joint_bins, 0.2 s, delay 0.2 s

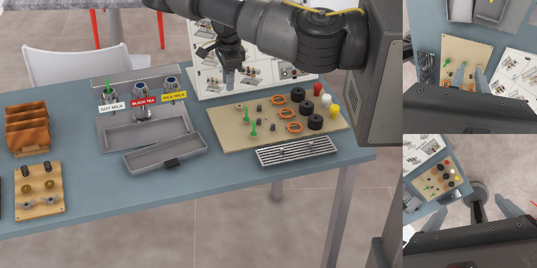R joints 145 -6 -133 103 -30 43 -158, 457 -7 448, 0 0 -100, 0 -100 0, 110. L joints 94 57 -118 107 -65 -6 63, 453 418 159, 1 1 -100, 97 26 1, 25. Torso joints 866. Base. Camera -840 465 1131, 74 2 -67, 0 -100 -3

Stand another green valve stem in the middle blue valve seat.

128 128 128 128 128 128 128 255 115 118 129 121 136 121 130 57 128 128 128 128
